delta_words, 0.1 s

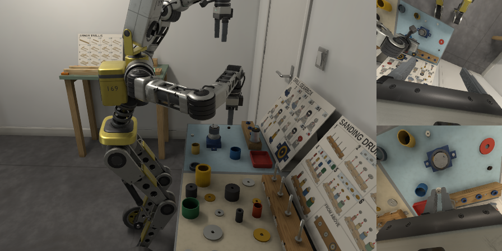R 181 485 1064, 0 100 0, 12 0 99, 12. L 139 161 1231, 0 100 0, -15 0 99, 110. Base. Camera 613, 0 43 90, 100 0 0

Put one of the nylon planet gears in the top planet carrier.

R left 1 up 1 tipaway 0 close 11 L left 1 up 1 tipaway 0 B476500519
